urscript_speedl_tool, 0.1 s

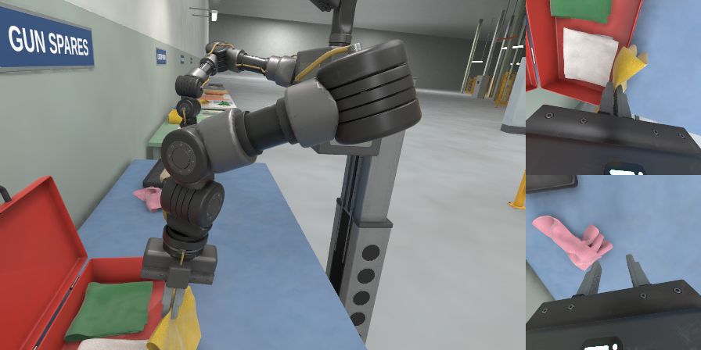R -264 373 1225, 0 100 0, 98 0 21, 45. L -127 400 446, -18 98 -3, 97 18 17, 4. Base. Camera 1351, 2 32 95, 100 -7 0

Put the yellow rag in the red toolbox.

speedl(in_tool([0.000, 0.000, 0.000, 0.00, 0.00, 0.00]), a=5) # right
rq_move(150) # right
speedl(in_tool([-0.003, -0.087, 0.078, 0.06, 0.05, 0.00]), a=5) # left
rq_move(241) # left
set_base([0.000, 0.000, 0.00])
